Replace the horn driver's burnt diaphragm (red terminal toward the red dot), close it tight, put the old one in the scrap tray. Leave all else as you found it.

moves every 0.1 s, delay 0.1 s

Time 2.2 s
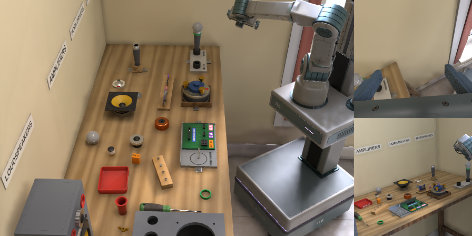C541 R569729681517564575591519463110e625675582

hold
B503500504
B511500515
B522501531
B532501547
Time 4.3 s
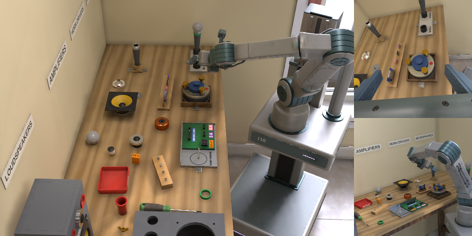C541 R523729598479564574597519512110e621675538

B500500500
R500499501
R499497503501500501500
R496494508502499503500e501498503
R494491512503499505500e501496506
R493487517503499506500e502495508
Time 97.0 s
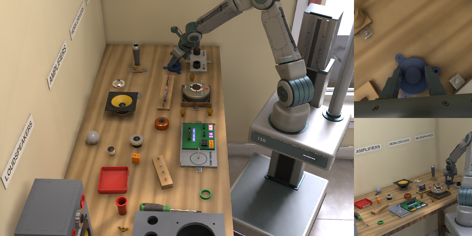C541 R491785684462588529560500580056e581682644

R500499500
R500494500
R501487499
R502475497500502500500
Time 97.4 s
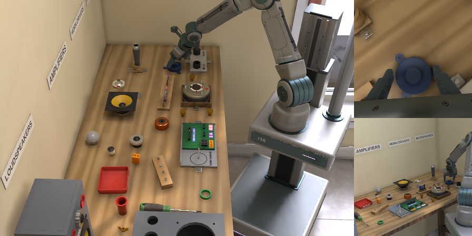C541 R491784684462588529560500580069e582682644

R503466492500505500500
R508463483500507500500
R512468471500508500500
R516481461500509500500e510478463
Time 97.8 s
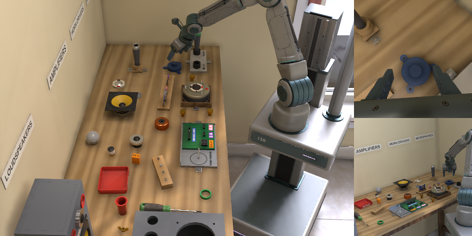C541 R493772680464588531565500576069e586676637

R518493455500509500500e508481461
R520500453500509500500e507483460
R520500452501508500500e507485461
R520500453501508500500
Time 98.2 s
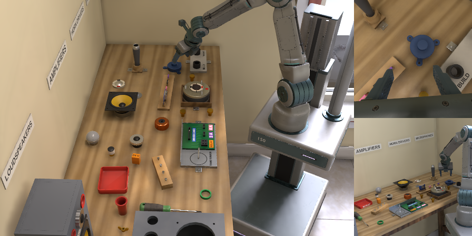C541 R500767663468587536574500567069e590667621

R520500453500508500500
R520500453500508500500
R519501453500508501500
R519504454501508501500
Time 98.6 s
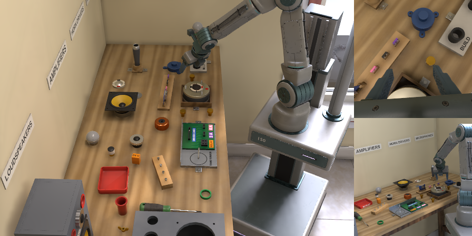C541 R509766643472587541582499558069e594662605

R518508458501508500500
R511517473500506500500
R504524488500504500500
R501524498
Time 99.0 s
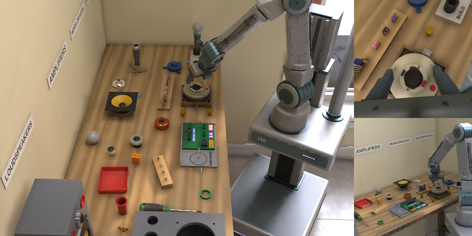C541 R516770626475586545587500549069e596661598

R500516499
R500508499
R500503500
hold
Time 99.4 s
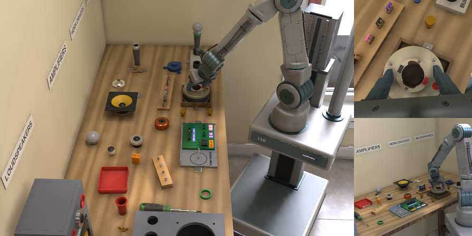C541 R516777626476586546588499547069e590662602

hold
R500500500499500500497
hold
R500499500500500500497
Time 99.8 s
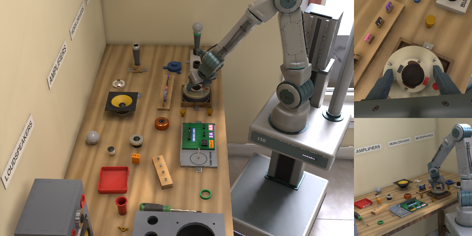C541 R516777626476586545588500547066e590662602

hold
R500500500500500500497
hold
R500500500500500500497
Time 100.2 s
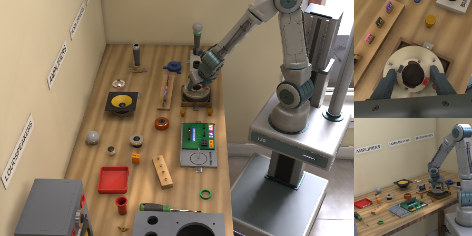C541 R516777626476586545588500547060e591662602

hold
R500500500500500500497
hold
R500499500
R500493500500500500497
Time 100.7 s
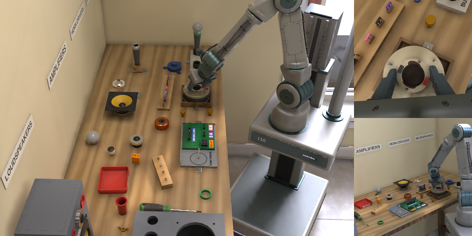C541 R516777626476586545588500547057e590662602

R500486499500499500500
R497476495499495499500
R492470487498490497500
R483477472497486495500
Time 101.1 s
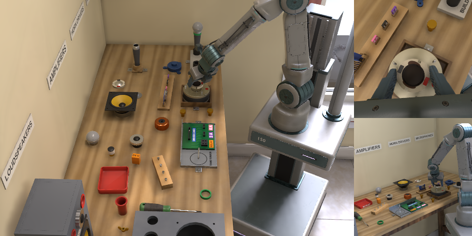C541 R515770624475587543586499551057e595661599

R474491458497483494500e490502508
R469500452497481494500
R469501452496481495500
R469501450496481496500
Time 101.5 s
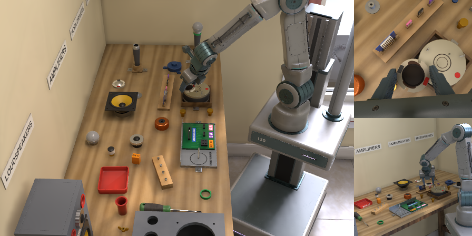C541 R505766607473591533570495571057e593662599

R469501450497481497500
R469501450497481498500e467513515
R470500450497481498500e466515514
R470501451497481498500e465517511
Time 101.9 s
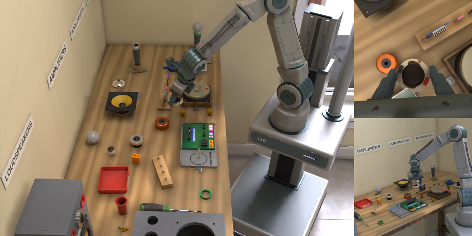C541 R492766586470593520548496588057e580666605

R469501450497481499500e464518506
R469500450497481500500e464519503
R470500451497481501500e465520500
R470500451497481501500
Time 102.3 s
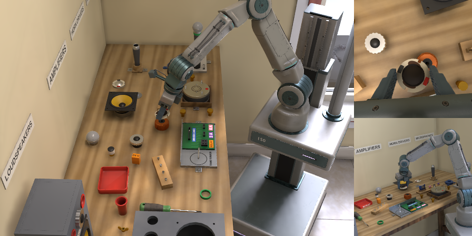C541 R479766565468594508522499598057e565674608

R470500451498480502500
R470500450498480503500
R470500450498481503500
R470499450498481503500
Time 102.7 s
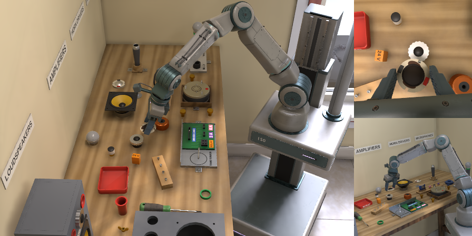C541 R467766544465594495493502600057e550683605

R469499450498481504500e469530484
R470499450498481505500e471531481
R470500451498481506500e474532477
R470499450498482507500e476532472
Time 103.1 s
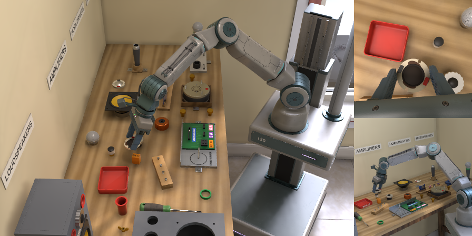C541 R454766523463591483466504594057e537696597

R470500452498482507500
R474508459499482507500
R480516468499484507500
R489518481499490505500
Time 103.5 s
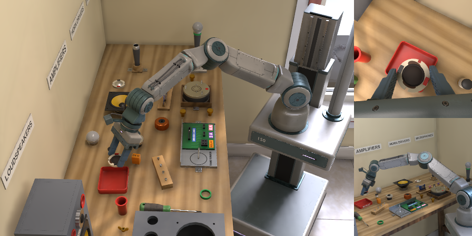C541 R443769504461588471442501582057e527710585

R496515493499496503500
R499508500
hold
hold
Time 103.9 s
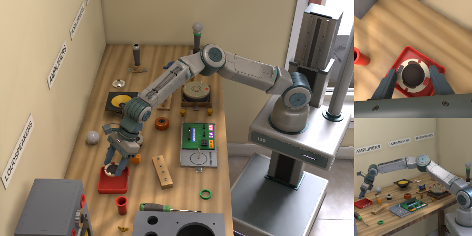C541 R441774501460586468437500578057e525715583

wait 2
R500504500
R500510501
R499519501
R499525502
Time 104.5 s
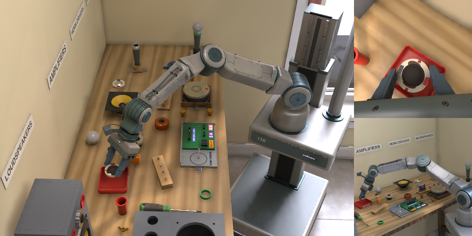C541 R441776501460586468437500578057e525716583

R499526501500499500500
R500522501
R500516500
R500512500
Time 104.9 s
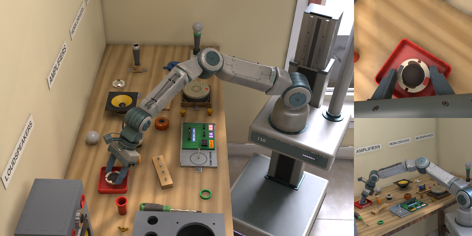C541 R440786502460586468437500578057e523720583

hold
hold
hold
R501500500500500500506
hold
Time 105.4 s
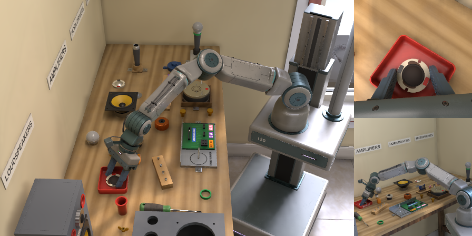C541 R440789502460586467437500578057e523721583

R500500500
hold
hold
hold
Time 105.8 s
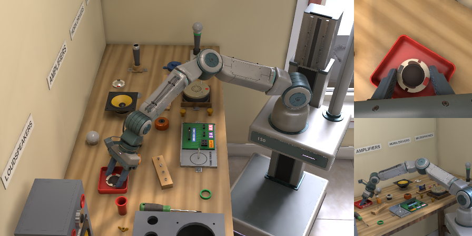C541 R441789502460586467437500578059e523721583

R500497500
R500490500e500499502
R500478502499505498500
R500464505496512495500
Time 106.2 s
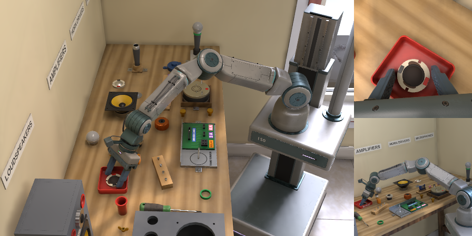C541 R441787501460586467437500577063e523720584

R499456512492522491500
R498456525489534487500
R497468539487540485500
R497484549487540486500
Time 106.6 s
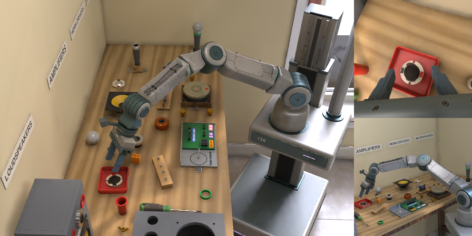C541 R440771507462588471465515592063e526712584

R495497556488539487500e507488528
R495501557489539488500e507490528
R496501558489539488500
R496500558489539489500
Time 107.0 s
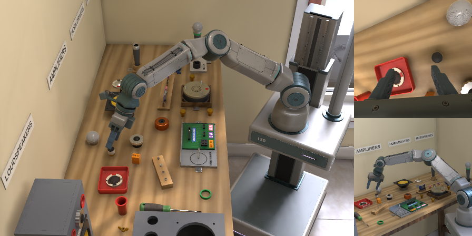C541 R438767529464590477525533591063e530706595

R496500558489539490500
R496500557490539490500
R495500558490540491500
R495500558491540492500
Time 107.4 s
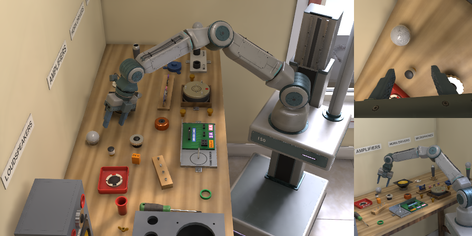C541 R436767553466593483574537556063e533702604

R496500558491540492500
R496500557491540493500e503501514
R495501557491540494500
R495500558492541494500
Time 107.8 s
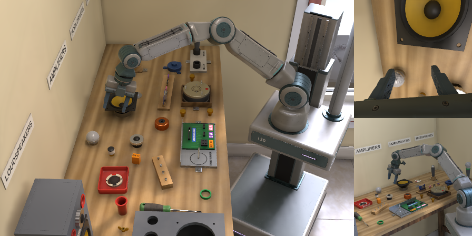C541 R434767578469594489595531500063e536700610

R496500557492541495500
R496500557492540496500
R496500558493541497500
R496500557493541497500
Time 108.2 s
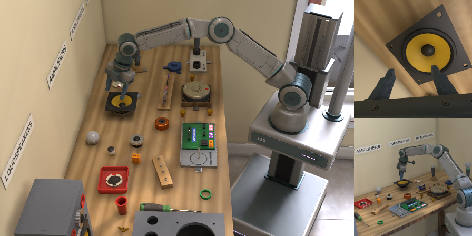C541 R432768602472596495579520443063e536702614

R496500556493541498500
R496500558493541498500
R495500558494541499500
R495502557494542500500
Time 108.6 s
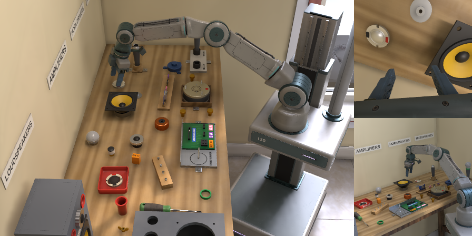C541 R430768626475597501533510406063e533709618

R496511548495542501500
R498526535495540501500
R499532519496531501500
R499526509498518501500
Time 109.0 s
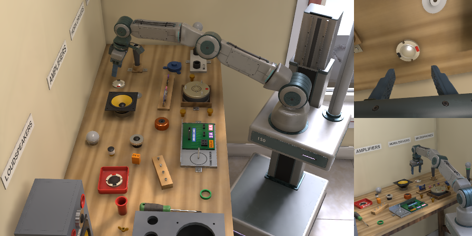C541 R429773647478597508473502404063e527723620

R500514503500507501500
R500506500
hold
hold
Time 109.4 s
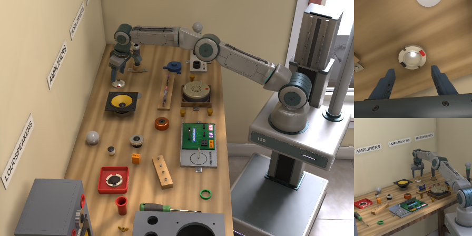C541 R428780649478597510457500410063e526725621

R500504500500499500511
R500510500
R500518500500500500500
R500523500e501503506
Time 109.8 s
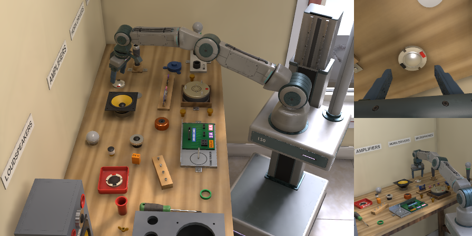C541 R428782649478597510458500409074e526725621

R501520500
R501514501
R500507500
hold
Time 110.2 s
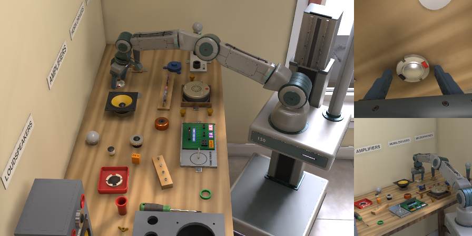C541 R429790649478597510458500409074e527726623

hold
hold
R500500500500500500497
hold
R500500500500500500497
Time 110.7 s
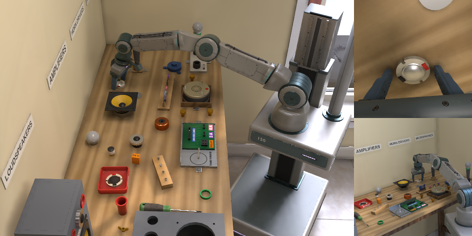C541 R429791649478597510458500409071e527726623

hold
R500500500500500500497
hold
R500500500500500500497
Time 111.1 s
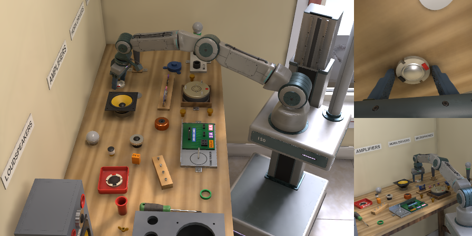C541 R428791649478597510458500409065e527726623

hold
R500500499500500500497
hold
R500500500500500500497
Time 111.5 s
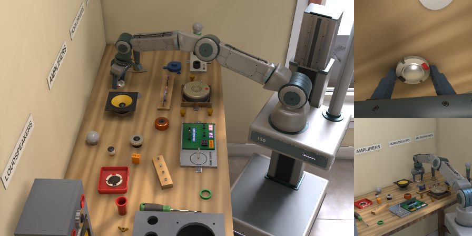C541 R428791649478597510458500409059e527726623

hold
R500500500500500500497
hold
R501496500
R501489500
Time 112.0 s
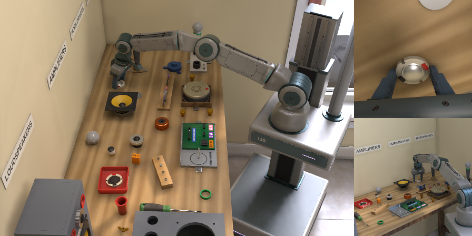C541 R428791649478597510458500409057e526727623

R503477499500496499500
R507464497500489498500
R514456495500483498500
R524454493500478497500
